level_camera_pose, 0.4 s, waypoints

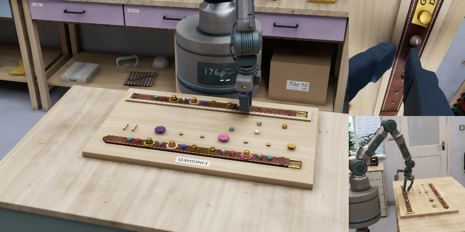R 212 835 1455, 7 97 21, 26 -22 94, 17. Camera 888, -2 51 86, 100 3 0
R553709614507597521526478594017

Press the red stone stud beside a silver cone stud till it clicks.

R551704609506598521526478594021
